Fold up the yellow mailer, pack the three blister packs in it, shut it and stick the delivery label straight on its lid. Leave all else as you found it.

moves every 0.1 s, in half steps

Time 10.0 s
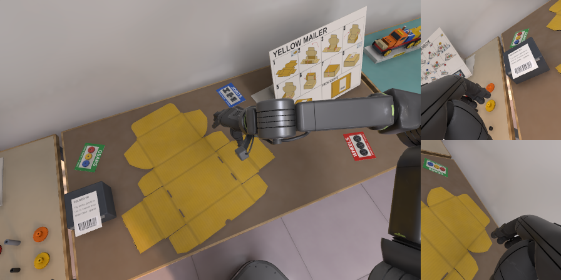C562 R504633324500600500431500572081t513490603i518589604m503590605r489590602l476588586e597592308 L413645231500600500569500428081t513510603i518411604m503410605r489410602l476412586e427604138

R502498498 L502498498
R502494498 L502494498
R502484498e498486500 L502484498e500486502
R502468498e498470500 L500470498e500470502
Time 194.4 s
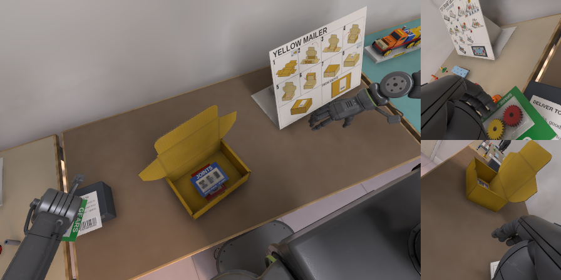C562 R585661345491600499401491488081t513486601i517590604m503593603r489594600l476592583e665585313 L393659272500600500600500496040t512489604i518436605m503436605r490436602l477441592e432586201

B444510553
L501500506 B449510549
B458508541
B471506529
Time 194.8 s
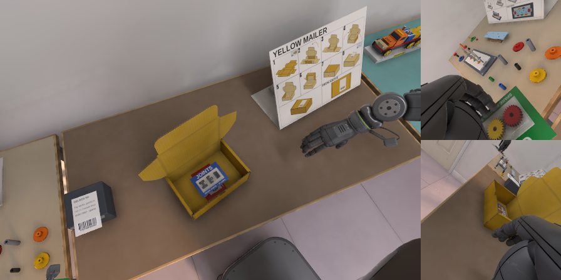C562 R575661325491600498404491474081t513486601i517590604m503593603r489594600l476592583e659585307 L397659225500600500599500511040t512489604i518436605m503436605r490436602l477441592e445587163

B486503514
hold
hold
hold
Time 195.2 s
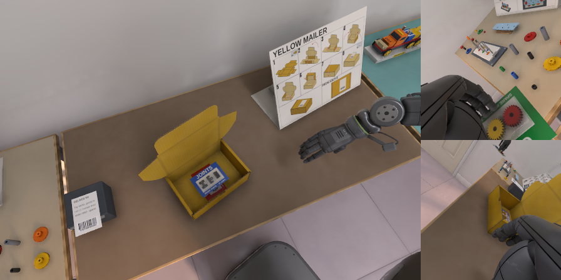C562 R574661323492600497405491471081t513486601i517591604m503593603r489594600l476592583e658585306 L398659219500600500599500513040t512489604i518436605m503436605r490436602l477441592e448587156

hold
hold
hold
hold
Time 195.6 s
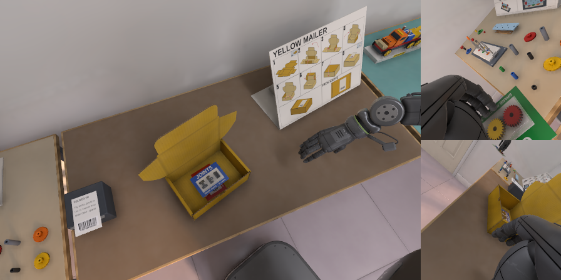C562 R574661323491600497405491471081t513486601i517591603m503593603r489594600l476592583e658585306 L398659219500600500599500513040t512489604i518436605m503436605r490436602l477441592e448586156

hold
hold
hold
hold
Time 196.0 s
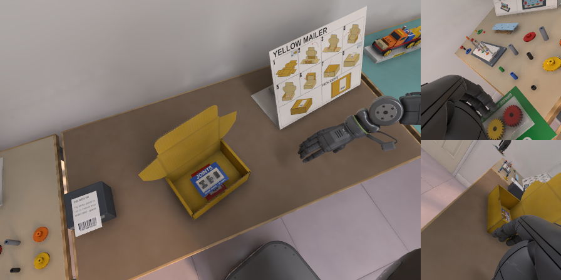C562 R574661323492600497405491471081t513486601i517591603m503593603r489594600l476592583e658585306 L397659219500600500599500513040t512489604i518436605m503436605r490436602l477441592e448587156

L531500528500510500500
L561504561500520500500
L583506584500526500500
L588506589500528500500t501487499m501504500r499501500
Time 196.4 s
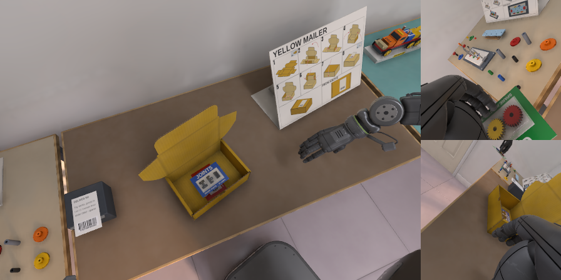C562 R574661323492600497405491471081t513486601i517591603m503593603r489594600l476592583e658585306 L406660227500600500600500504040t512489604i518436605m503436605r490436602l477441592e446589159

L588506589500528500500
L588506589502528500500
L587506587502528500500
L587506587500530500500
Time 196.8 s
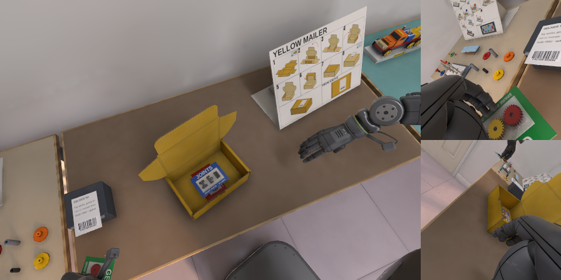C562 R574661323492600497405491471081t513486601i517591603m503593603r489594600l476592583e658585306 L421661243499600500599501487040t513489605i518436605m504436606r489436602l477441592e443595167

L587506587500530498500e486532571
L588506589500528498500e481514578
L588506589502528500500e479496592
L589506587500528500500e482490601
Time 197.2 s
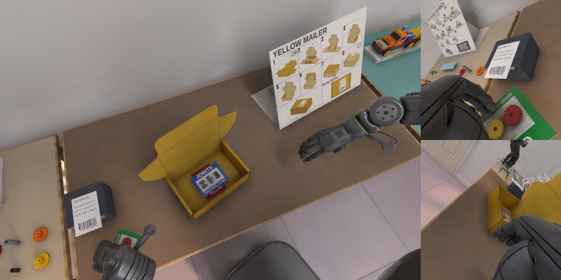C562 R574661323492600497405491471081t513486601i517592603m503593603r489594600l476592583e658585306 L437662260500600500595500469040t513489605i518436605m504436606r489436602l477441592e440598181

L587506587500528500500e488490603
L585506586500528498500e496494604
L587504587500530498500e501486609
L589504587500530498500e509478616
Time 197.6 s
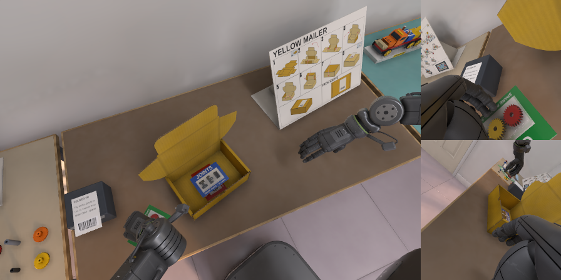C562 R574661323492600497405491471081t513486601i517592603m503593603r489594600l476592583e658585306 L452664275500600499588500453040t513489605i518436605m504436606r489436602l477441592e439597200

L587504587502528500500e518466625
L587506587502528500500e526456626
L585506584502528500500e535462619
L585504584500528500500e542480608
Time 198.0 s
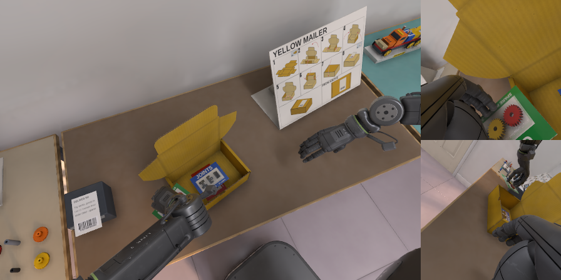C562 R574661323492600497405491471081t513486601i517592603m503593603r489594600l476592583e658585306 L467665291500600500579500438040t513489605i518436605m504436606r489436602l477441592e443590222

L585504584500528500500e545498594
L587504585500528500500e550510586
L587506585502528498500e555516581
L581506580502528498500e556516573
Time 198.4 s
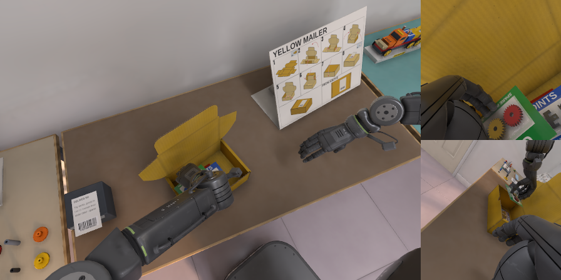C562 R574661323492600497405491471081t513486601i517592603m503593603r489594600l476592583e658585306 L483666307499600499567500426040t513489605i518436605m504436606r489436602l477441592e452591238

L556504555
L527500525502510500500
Ri500501499 Lt499487498r501502500
hold
